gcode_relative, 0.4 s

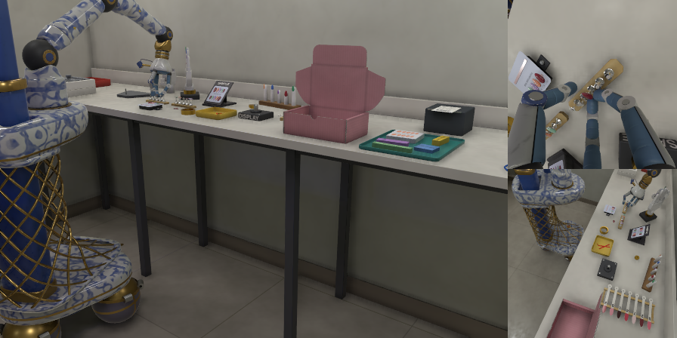R 527 -202 838, -26 5 -96, 94 -21 -27, 19, tips 0 -35 147, 8 6 147, -7 4 147. Base. Camera -1387 -1100 1153, 92 23 -30, 24 -97 -1

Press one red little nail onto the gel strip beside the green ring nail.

G91 G1 X0.0 Y0.0 Z0.0 A0.0 B0.0 C0.0 S14.2
M100 (thumb) 0.0 6.9 -0.2
